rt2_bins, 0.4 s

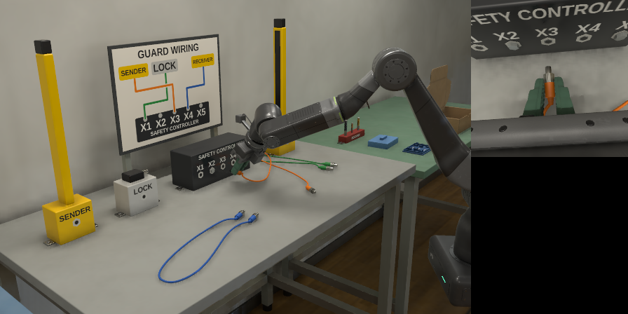R 759 -163 49, 47 -34 -81, -58 -81 0, 13. Base. Camera 571 1284 569, 13 -94 -31, -99 -12 -3

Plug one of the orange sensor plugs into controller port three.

0 128 128 128 128 128 128 254 128 128 128
